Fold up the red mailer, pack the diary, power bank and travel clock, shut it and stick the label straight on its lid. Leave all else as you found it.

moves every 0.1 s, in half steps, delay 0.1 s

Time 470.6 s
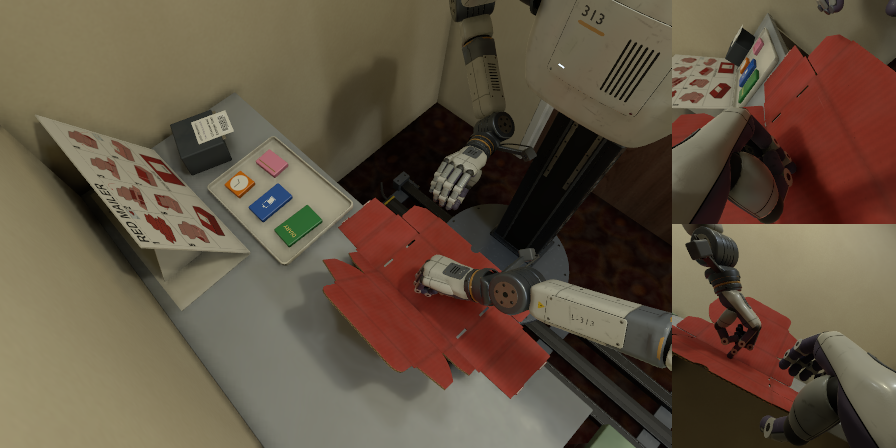C562 R546725377455556431459418460058t517511625i521585625m504584625r488584622l472586609e565682494 L529728328473596492570514430000t521456581i518455624m506457575r490460567l478461560e611639272

Rt550559472i504545482m500552490r497537494l494517493 Li498490503
Rt524569457i504541477m500554479r495551480l491526486 Li498490503
Rt492559459i502521485m500536478l491528480 Li498489503
Rt487532476i501508493r498520484
Rt491511492i500500499 Li498488503
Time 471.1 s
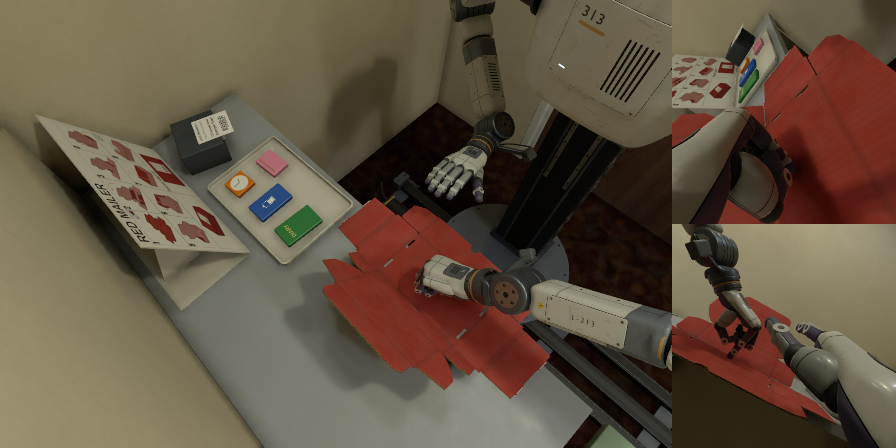C562 R546725377455556431459418460033t566596578i526638603m504650606r483639604l462617592e565682494 L529728328473596492570514430000t521456581i518455624m506457575r490460567l478461560e611639272

Rt498496505i495483514m500486511r500498502
Rt494481513i491452526m499443523r501468519l501485511
Rt484468513i492425521m501405497r505418510l508445515
Rt472459503i497430507m502415462r507408469l515423489 Li498488503
Rt469462493m502456451r505440449l513441461 Li498487503
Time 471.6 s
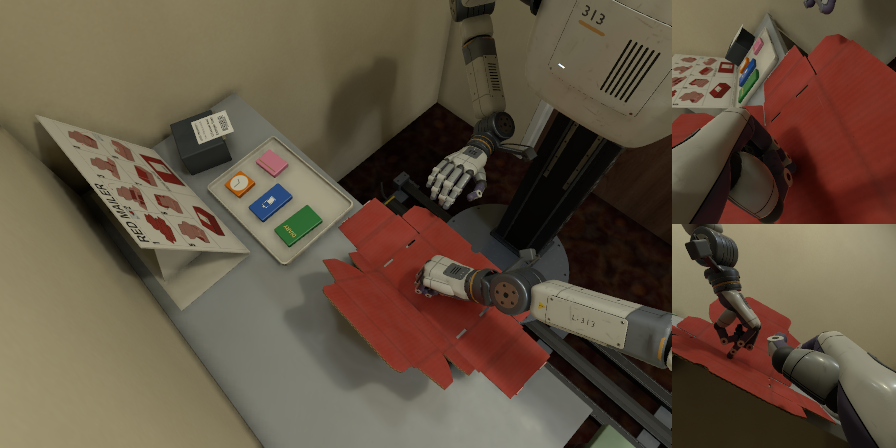C562 R546725377455557431459418460000t548577589i516576629m504568616r486577617l465580604e565682494 L529729328473596492570514430000t521456581i518454624m506457575r490460567l478461560e611639272

Rl512476463
Rt491489497i500495498m501498491
Rt497498497m500499497r500500494l501500494 Li498486504
R499514492t499499498l500501496
R507546477502502500500i500501500m500500499
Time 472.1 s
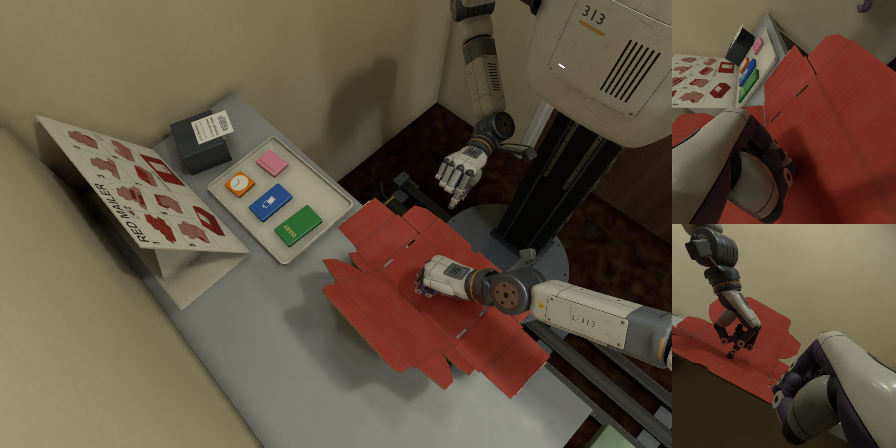C562 R546725377455556431459418460000t523544582i517548624m506543575r490540568l478538562e565682494 L529729328473596492570514430000t521456581i518454624m506457575r490460567l478461560e611639272

R506564461 Li497485504
R489554445t499501499i500502501
R480528446502500498500t499501499 Li498486503
R486498472501500496500 Li498487503
R495472495501500494500t499500500 Li498486504
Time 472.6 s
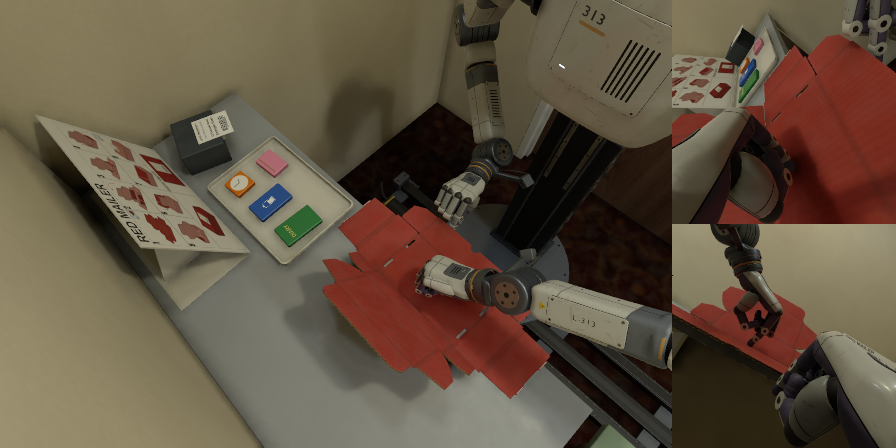C562 R545737366455557432458419460000t522544580i518547624m506543574r490540566l478539560e568691482 L529728328473596492570514430000t521456581i517453624m506457575r490460567l478461560e611639272

R493456497499498492500 Li497485504
R484448490498496490500 Li498487504
R473446480498496488500i499504501e496492513 Li498488503
R463448473498496486500i499505502e498498502 Li497485503
R459458468500496486500i498508503e501504494
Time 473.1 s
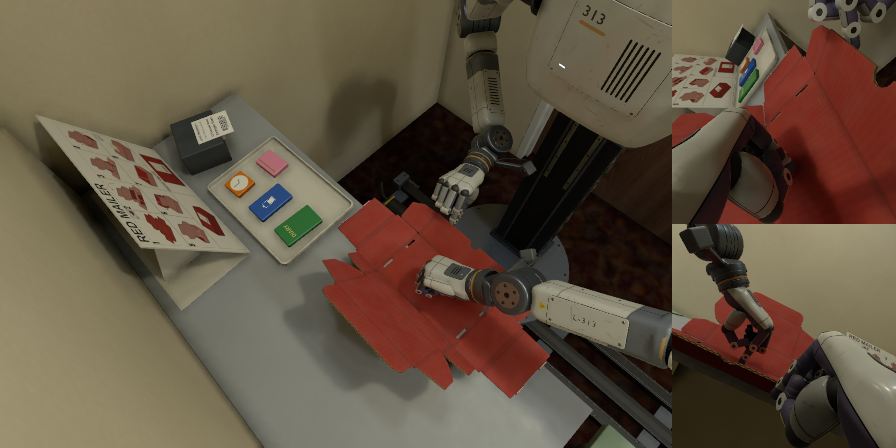C562 R543724364462560430452422459000t521543581i518543623m506543574r490540566l478539560e569689486 L529729328473596492570514430000t521456581i517453624m506457575r490460567l478461560e611639272

R452470463500496484500i498508503
R447482460502494484500i498507502 Li497485504
R447492462501492482500i498508503 Li497484504
R452504465501490482500i498510504 Li498485503
R457512468502490484500i498511504
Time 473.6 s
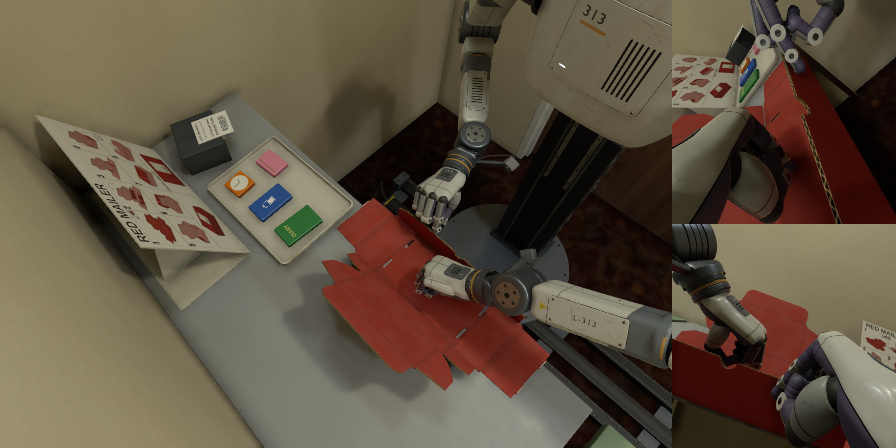C562 R533718356474565429444430456000t521544581i518543623m506543574r490540566l478539560e570692482 L529728328472596492570514430000t521456581i517452625m506457575r490460567l478461560e611639272

R462516474502492488500 Li498486503
R469518481502494490500i498510503
R480516487i498509503
R489510492
R491508495500500498500
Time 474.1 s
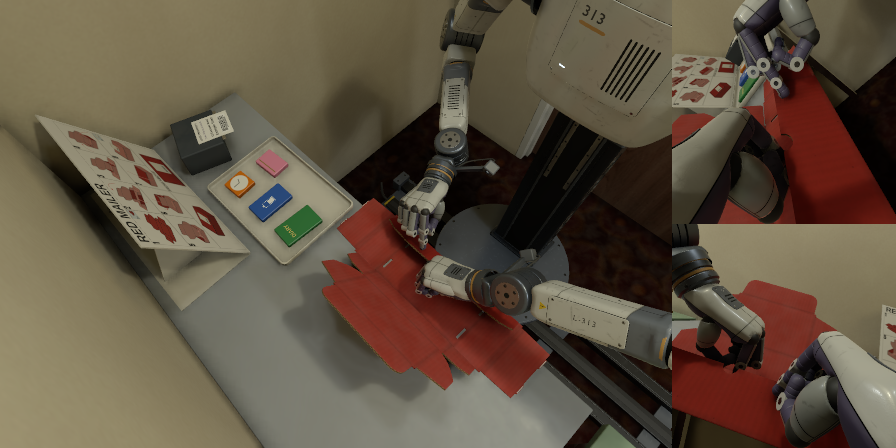C562 R527721351486568428441436451000t521544581i517547624m506543574r490540566l478539560e559694478 L529728328473596492570514430000t521456581i517452625m506457575r490460567l478461560e611639272

Ri498508502
hold
hold
hold
Ri498509502
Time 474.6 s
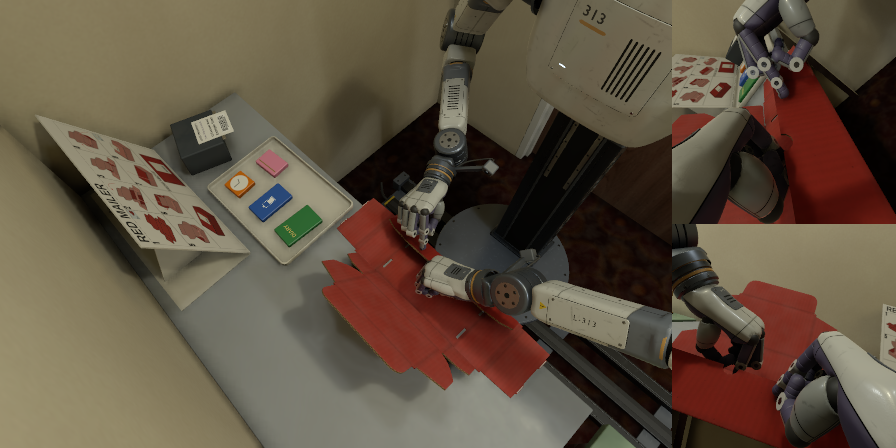C562 R526721351487567427440436451000t521544581i517547624m506543574r490540566l478539560e559694478 L529728328472596492570514430000t521456581i517452625m506457575r490460567l478461560e611639272

hold
R496506499
R503498506 Li498486503
R512490514i498510503
R521488521
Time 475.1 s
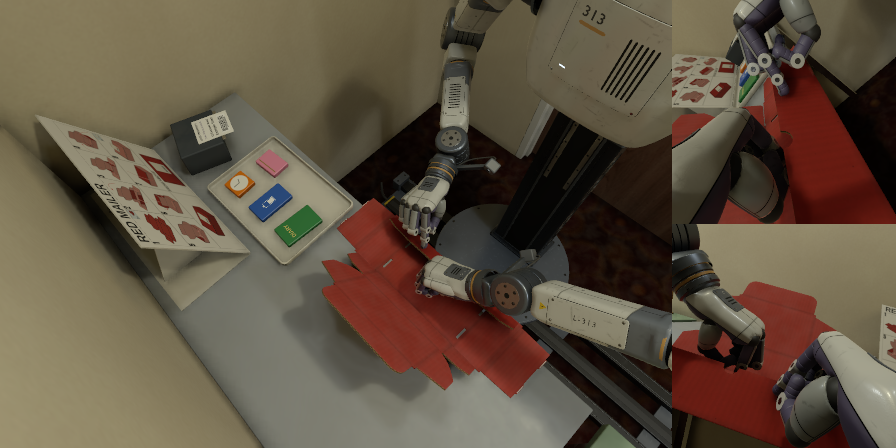C562 R527720351487567427440436451000t521544581i517548625m506543574r490540566l478539560e560694479 L529728328472596492570514430000t521456581i517452625m506457575r490460567l478461560e611639272

R528494526i498508502
R528500526i499505501
R528506526i499504501e548484521 Li498485503
R526512524i499503501e551484516
R519514519i499502500e538486512
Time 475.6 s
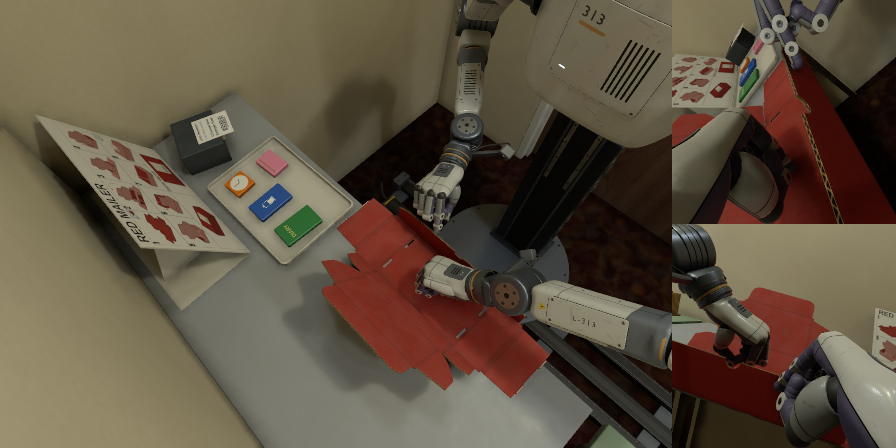C562 R535718358487568428440436451000t521544581i516554626m506543574r490540566l478539560e568689485 L529729328472596492570514430000t521456581i517452624m506457575r490460567l478461560e611639272

R509512509i500496499
Ri501491498 Li498485503
Ri501493498
Li497484503
hold
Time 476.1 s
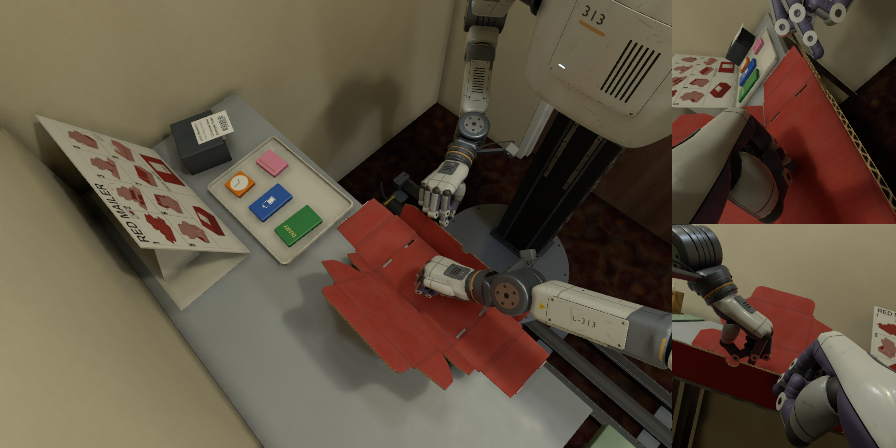C562 R539720361487568428440436451000t521544581i517548625m506543574r490540566l478539560e573688487 L529729328473596492570514430000t521456581i517452624m506457575r490460567l478461560e611639272

hold
R494502499
hold
hold
hold
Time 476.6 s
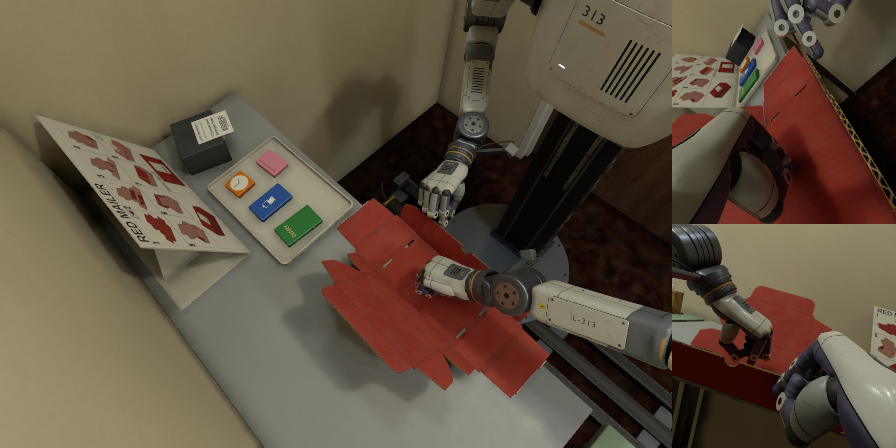C562 R538720361487568428440436451000t521544581i517548624m506543574r490540566l478539560e573688487 L529729328473596492570514430000t521456581i517452624m506457575r490460567l478461560e611639272

R476524526499496492500e443484527
R454544554496490484500e370460548
R431544563493488481500e337444547 Li498485503
R417534555493488481500
R420512520503484479500
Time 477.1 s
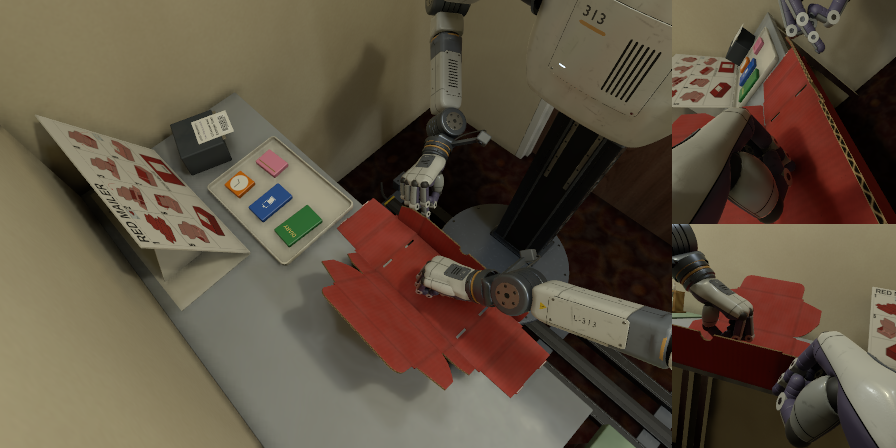C562 R529727372498566425438440449000t521544581i517548624m506543574r490540566l478539560e551680494 L529729328472596492570514430000t521456581i517452624m506457575r490460567l478461560e612639272

R434490482515478477500 Li498484503
R456480462517476479500e422480478
R474484462515476481500e392464466
R480490465516478483500 Li498485503
R487492466516478485500
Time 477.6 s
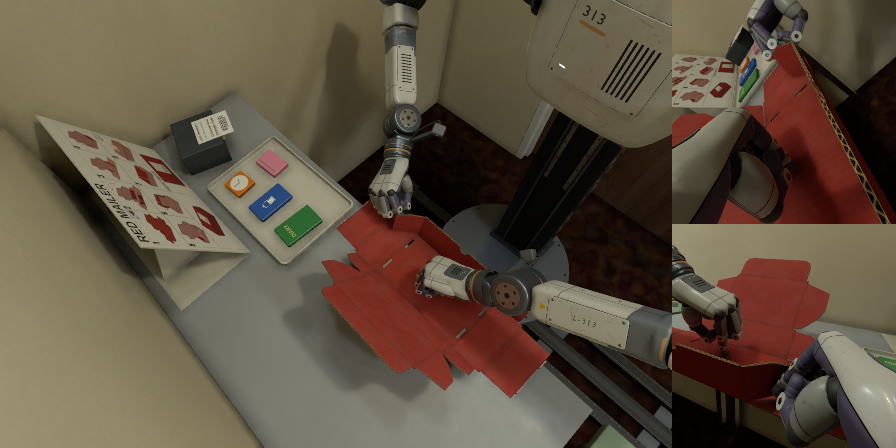C562 R518725368522571433440456433000t521544581i517546624m506543574r490540566l478539560e524671491 L529729328473596492570514430000t521456581i517452625m506457575r490460567l478461560e611639272

R493494467516480485500
R497496468514482488500
R499496470512482488500
R501498469514480488500
R504500473515480490500
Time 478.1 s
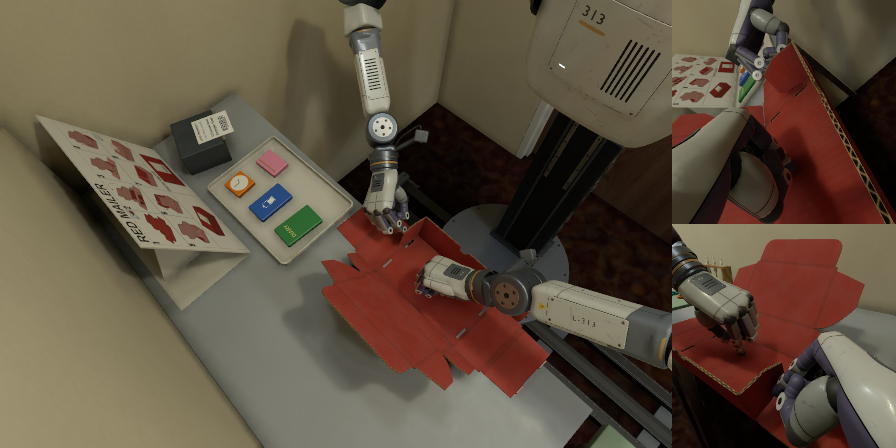C562 R518723359544575451450475417000t521544581i518546624m506543574r490540566l478539560e499659477 L529729328473596492570514430000t521456581i517452624m506457575r490460567l478461560e611639272

R508500474515478490500
R512502476517476489500
R512504476517476491500
R520506475521468489500
R531510477526462486500i500502500e466458396
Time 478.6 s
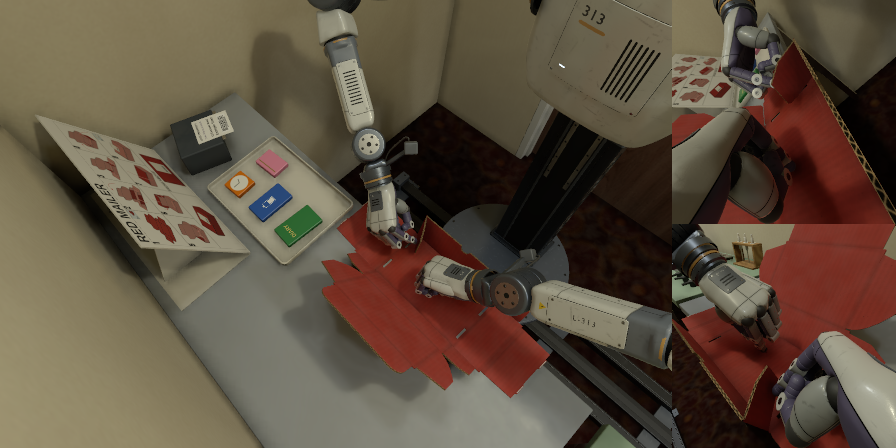C562 R522724354560576473468492406000t521544581i517547624m506543574r490540566l478539560e485646458 L529729328473596492570514430000t521456581i517452624m506457575r490460567l478461560e611639272

R528510484525464490500e481476414
R523512492521470493500i499503501e491488439
R516508498513478494500i499505502e496496460
R508506499510486496500i500497499e499500478
R502504498i501494498e500502490
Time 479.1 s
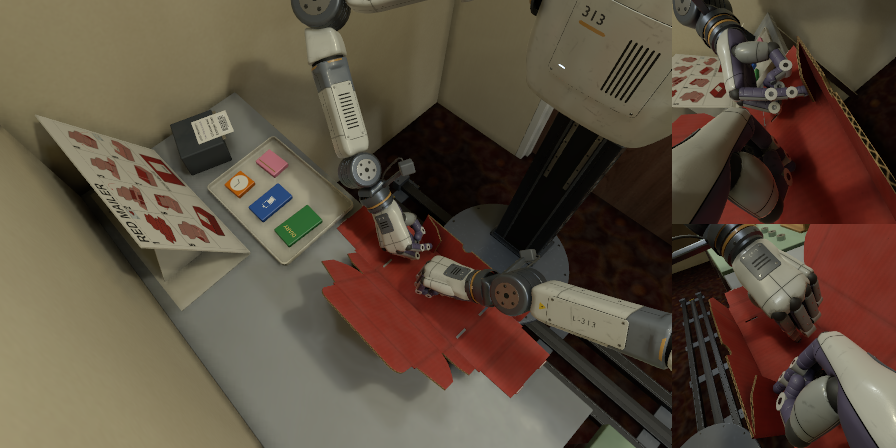C562 R529725353569573504495511401000t521544581i517551625m506543574r490540566l478539560e480640438 L529729328473596492570514430000t521456581i517452624m506457575r490460567l478461560e611639272

Ri501493498e500500500
Ri500498499
Ri501496498
hold
Ri500500499
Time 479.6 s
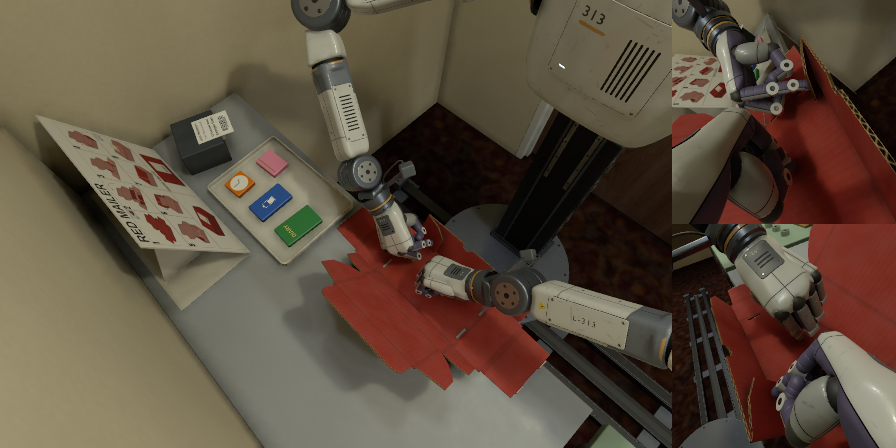C562 R530725352569573506496512401000t521543581i518544623m506543574r490540566l478539560e480641437 L529729328473596492570514430000t521456581i517452624m506457575r490460567l478461560e611639272

Ri500501500
R494502499498502500500i499502500
R478496501486520504500i499503500
R461492508475536510500i499503501
R452490520473540510500i499504501
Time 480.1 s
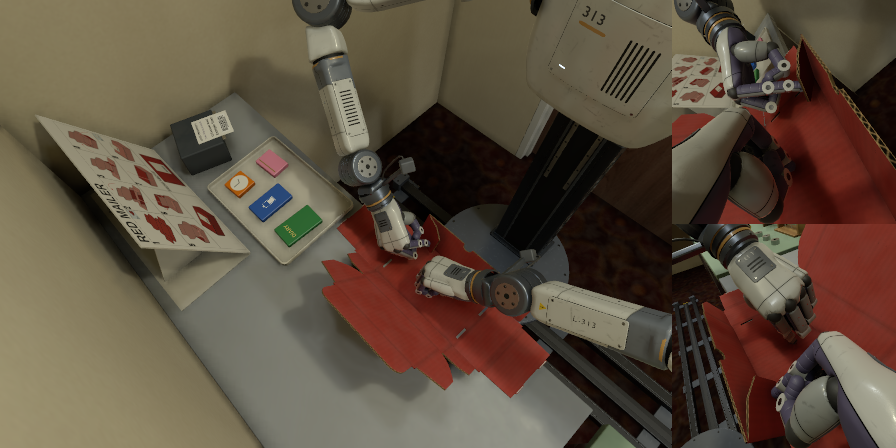C562 R527725352567574495486505401000t521543581i518544623m506543574r490540566l478539560e480641441 L529729328472596492570515430000t521456581i517452624m506457575r490460567l478461560e611639272

R452492528477534510500
R457498535487520506500i500501500
R465504538i500502501
R477508536i499504502
R485508535i500502501
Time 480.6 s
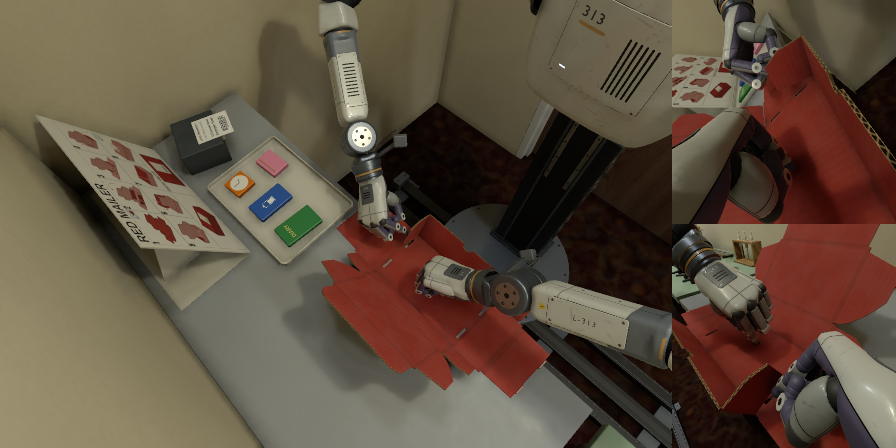C562 R517723359558576472467491406000t521543581i518545623m506543574r490540566l478539560e487646464 L529729328472596492570514430000t521456581i517452624m506457575r490460567l478461560e611639272

R493506521i500502501
hold
hold
hold
hold
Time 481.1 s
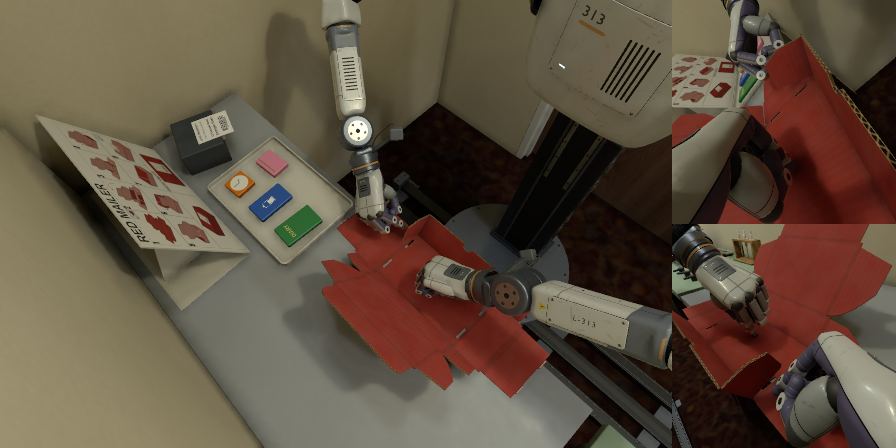C562 R516724364559576472467491406000t521544581i518547624m506543574r490540566l478539560e490647469 L529729328473596492570514430000t521456581i517452624m506457575r490460567l478461560e611639272

hold
R498504498
hold
hold
hold
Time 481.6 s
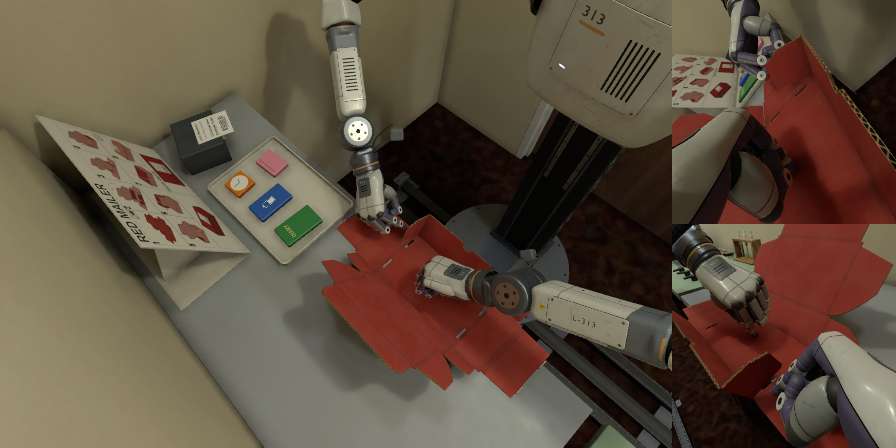C562 R516724364559576472467491406000t521544581i518547624m506543574r490540566l478539560e490647469 L529729328473596492570514430000t521456581i517452624m506457575r490460567l478461560e611639272

hold
Re507510507
Re512518512
R496502499e514520514
Re516522514
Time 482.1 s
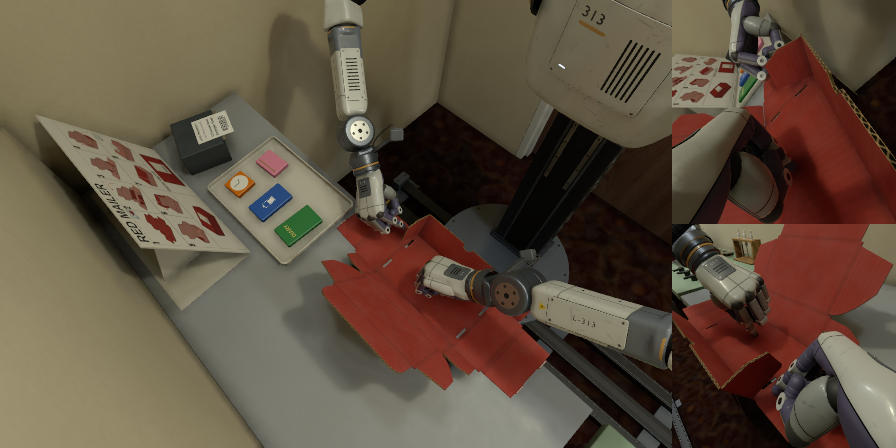C562 R516724364559576472467491406000t521544581i518547624m506543574r490540566l478539560e491649470 L529729328472596492570514430000t521456581i517452624m506457575r490460567l478461560e611639272

Re519524515
Re521526515
Re523528515
Re524530514
Re526532514
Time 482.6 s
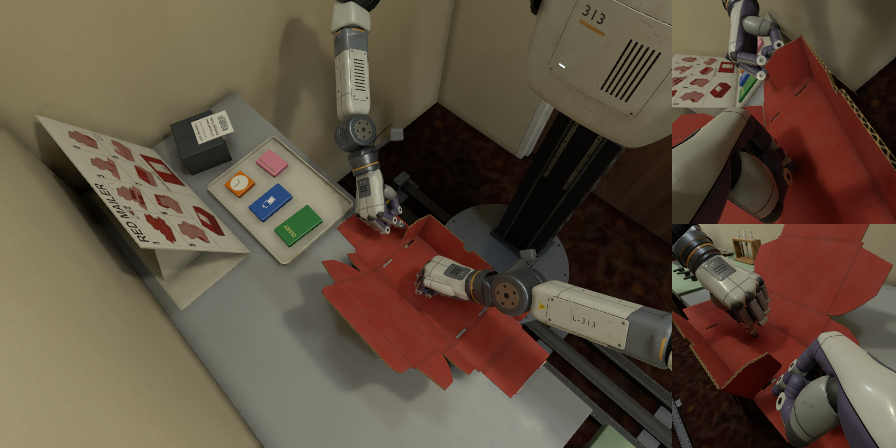C562 R516724364559576472467491406000t521544581i518547624m506543574r490540566l478539560e496656474 L529729328473596492570514430000t521456581i517452624m506457575r490460567l478461560e611639272

Re526534512
Re530536512
Re534538511
Re538540508
Re542544508
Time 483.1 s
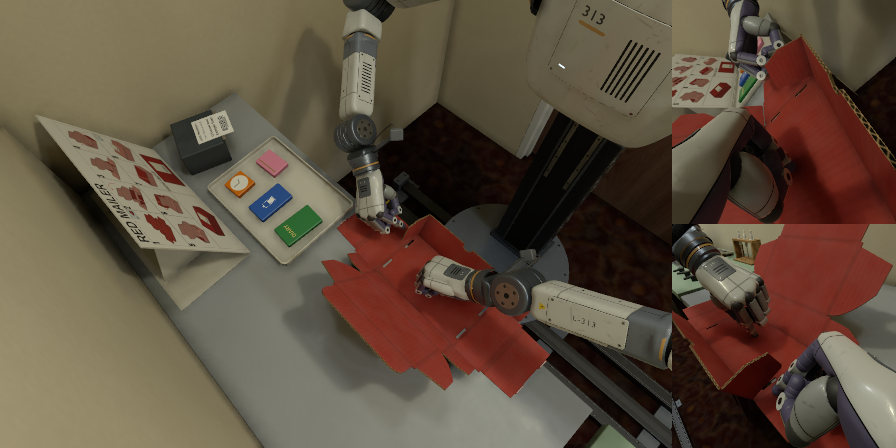C562 R516724364559576472467491406000t521544581i518547624m506543574r490540566l478539560e504665477 L529729328473596492570514430000t521456581i517452624m506457575r490460567l478461560e611639272

Re545548503
Re551550500
Re554552496
R496502499e557552491
R469498499501502496500e532536483
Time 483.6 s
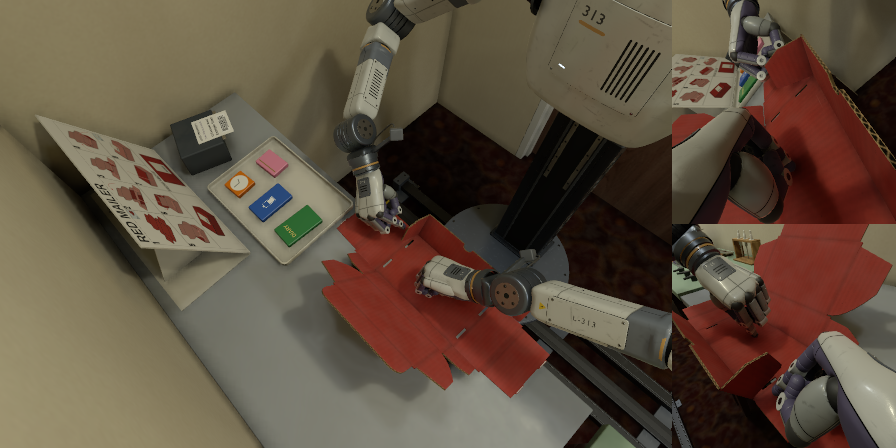C562 R516724364559576472467491406000t521544581i518547624m506543574r490540566l478539560e517678478 L529729328473596492570514430000t521456581i517452624m506457575r490460567l478461560e611639272

R431492499503502491500e492512475
R406490496504502489500
R404492493504502487500
R411500477502502488500
R419512458502502490500
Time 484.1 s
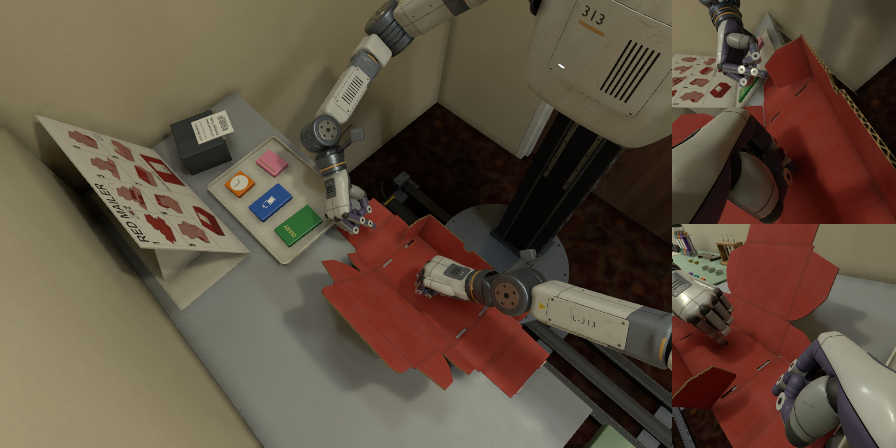C562 R497722363565571473465496407000t521544581i518547624m506543574r490540566l478539560e516682470 L529729328473596492570514430000t521456581i517452624m506457575r490460567l478461560e611639272

R429522444504502489500
R434526437504502489500
R474530437502502490500
R523534442503502493500
R549520474503508504500
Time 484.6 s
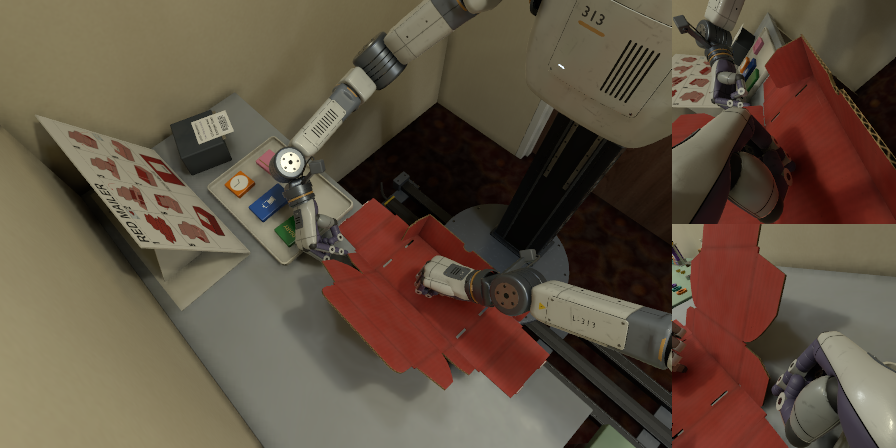C562 R485727348572565473464502407000t521544581i518547624m506543574r490540566l478539560e508685448 L529729328473596492570514430000t521456581i517452624m506457575r490460567l478461560e611639272

R547492513503516518500
R545474529502520528500
R552468520503524532500i499500500
R557474499503524530500
R558478483501524532500
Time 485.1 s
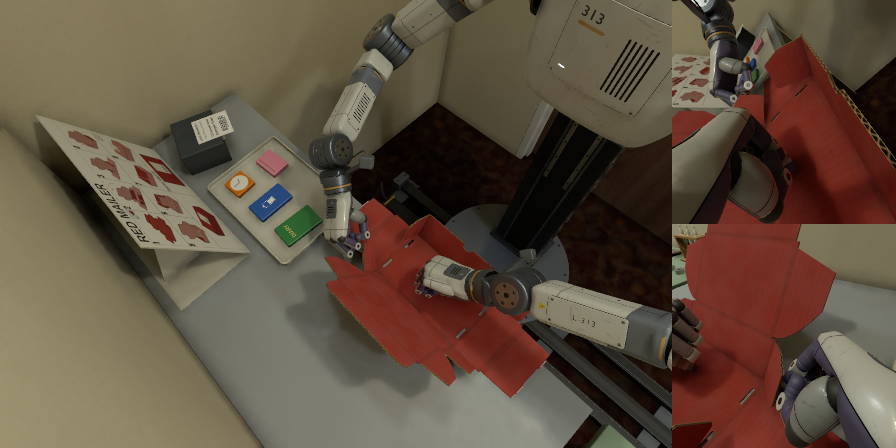C562 R498724350551579465449495414000t521544581i517549625m506543574r490540566l478539560e514686462 L529729328473596492570514430000t521456581i517453624m506457575r490460567l478461560e611639272

R550488470495528531500
R543496461488534530500
R530506459488534528500i500499500
R520514458488534528500
R508520462490528526500
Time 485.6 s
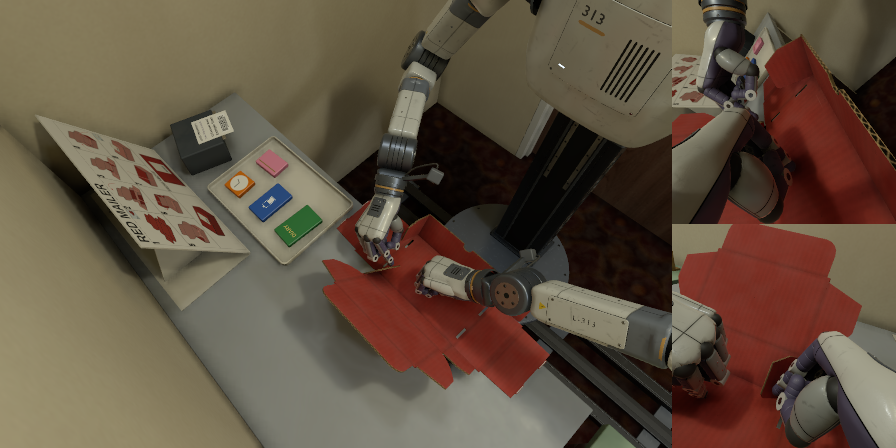C562 R509721341516585450431473433000t521544581i517547624m506543574r490540566l478539560e537698462 L529729328473596492570514430000t521456581i517452624m506457575r490460567l478461560e611639272

R501522469493522521500
R497520478496516515500
R498516486499512508500
R497510492501506504500
R495508497500502502500
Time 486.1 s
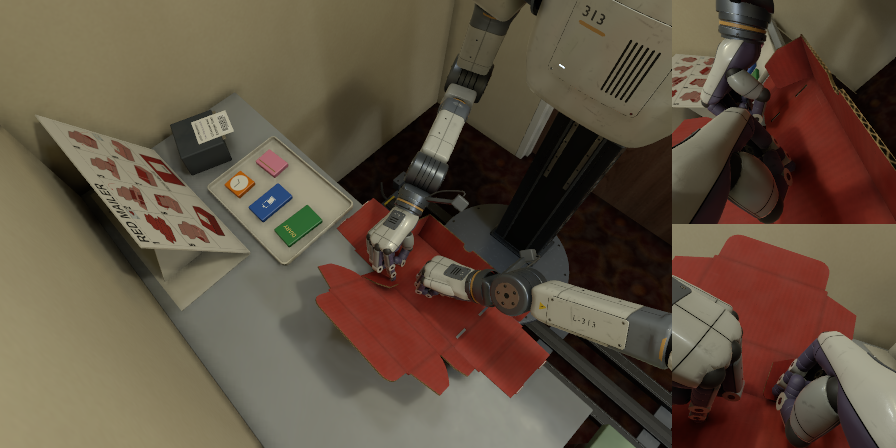C562 R510725335494583444427459446000t521544581i517547624m506543574r490540566l478539560e561705451 L529729328473596492570514430000t521456581i517452624m506457575r490460567l478461560e611639272

hold
R496504499
hold
hold
hold
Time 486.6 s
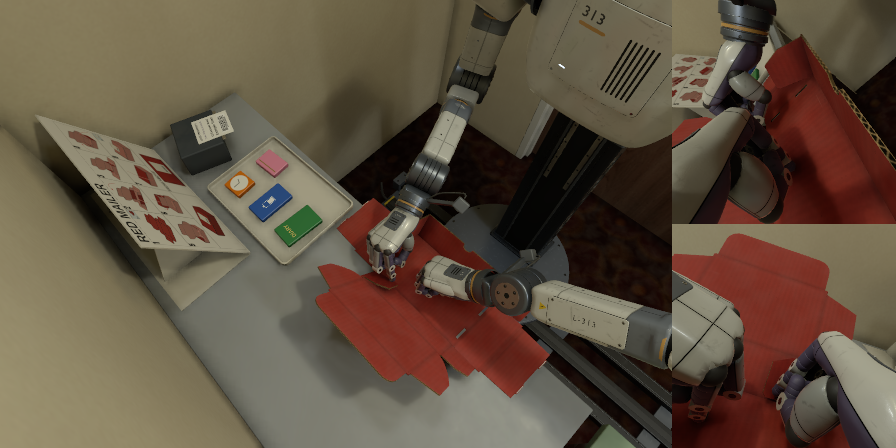C562 R510725335494583445427458446000t521544581i517547624m506543574r490540566l478539560e563705450 L529729328473596492570514430000t521456581i517452625m506457575r490460567l478461560e611639272

hold
R493494509502492490500
R492484528507478479500i500501500
R484482541510472474500
R475488546510474474500i499502501
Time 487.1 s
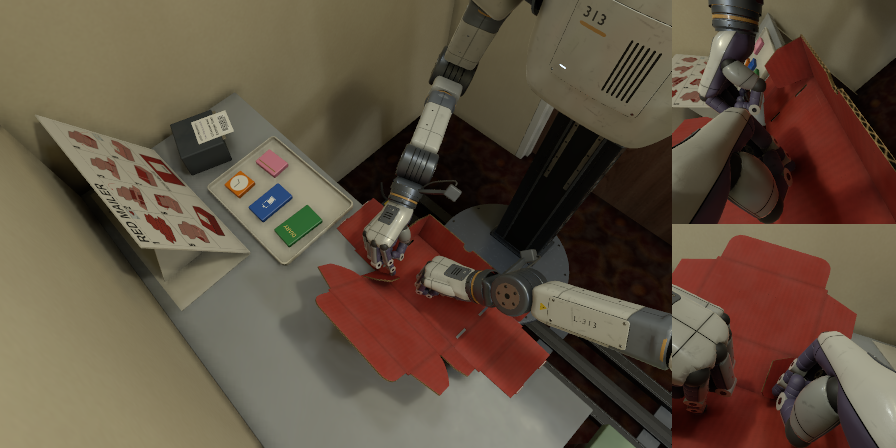C562 R509723339507585447429467438000t521544581i517547624m506543574r490540566l478539560e552703456 L529729328472596492570514430000t521456581i517452625m506457575r490460567l478461560e611639272

R466492544507482481500i499503501
R463500538i500500501
R462508528
R463512520
R474506528496494499500
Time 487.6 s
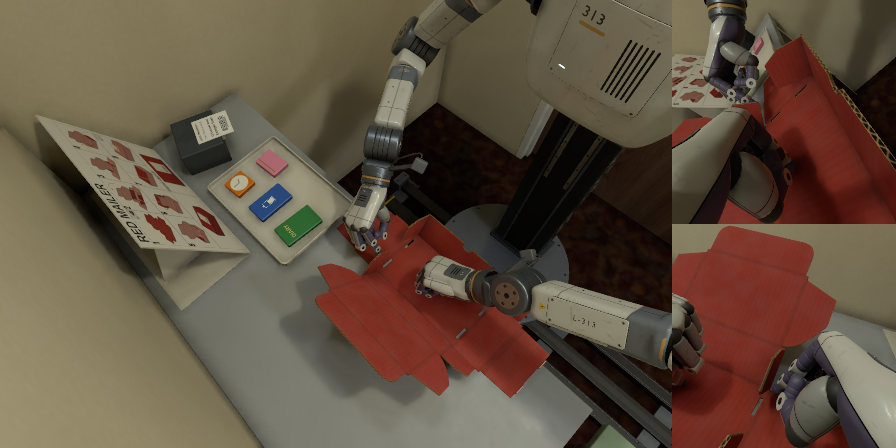C562 R503722349521585452433477430000t521544581i517549625m506543574r490540566l478539560e531693468 L529729328473596492570514430000t521456581i517452624m506457575r490460567l478461560e611639272

R491498546491488497500
R504492554492474503500
R508484553498460510500
R509474545502452516500
R510464537507450519500e407374514
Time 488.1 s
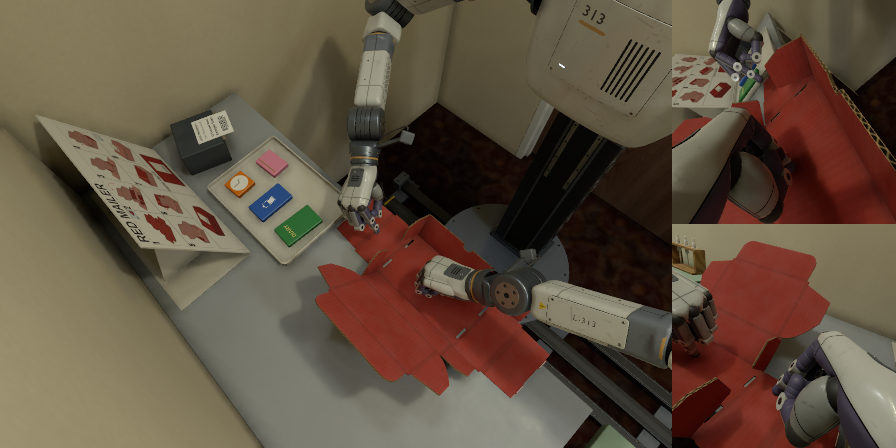C562 R502719362528585454452471417000t521544581i517547624m506543574r490540566l478539560e516674482 L529729328472596492570514430000t521456581i517452624m506457575r490460567l478461560e611639272

R514456526512452522500
R521446515514454524500
R527442506517462532500
R529444504518476540500
R517462503513490530500
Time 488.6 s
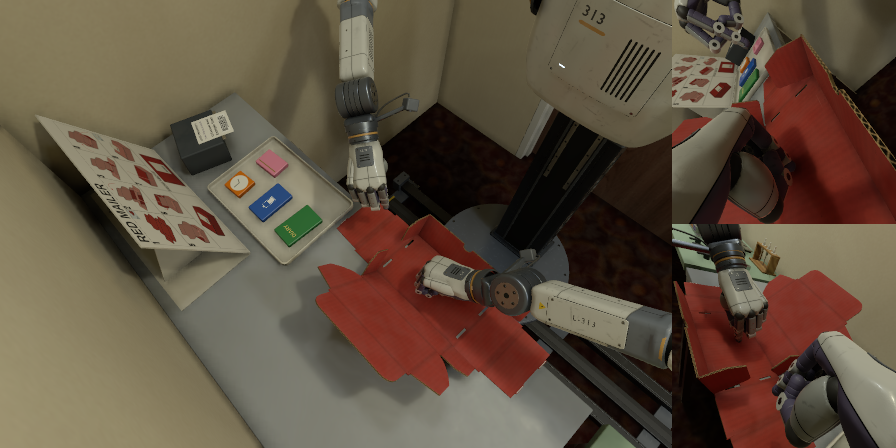C562 R508706368518595476495476403000t521544581i517547624m506543574r490540566l478539560e501652484 L529729328473596492570514430000t521456581i517452624m506457575r490460567l478461560e611639272

R502484500
R496498499500500502500
hold
hold
hold
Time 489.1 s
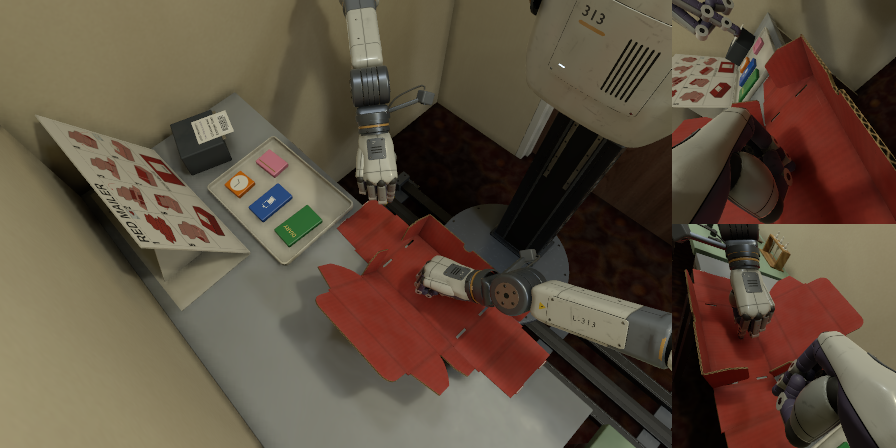C562 R509702369509597479499479402000t521544581i517547624m506543574r490540566l478539560e500651483 L529729328473596492570514430000t521456581i517452624m506457575r490460567l478461560e611639272

Rt500501504i499506502m500500502
Rt499496522i499522504m499502515
Rt496476540i501538504m499514536
Rt495452536i503548498m500545545l501500500
Rt496450518i505537496m501558531
